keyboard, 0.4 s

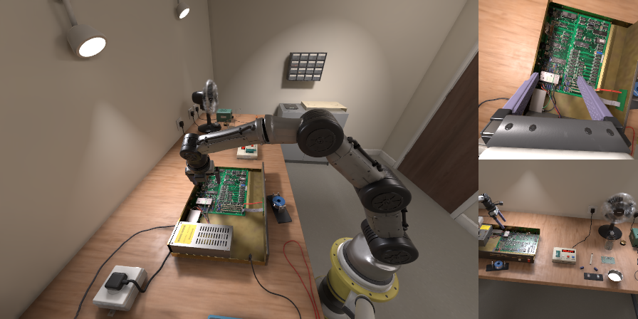R -126 418 468, -2 89 45, 100 0 5, 80. Camera 576, 0 56 83, 100 0 0

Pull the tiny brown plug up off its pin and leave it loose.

esc
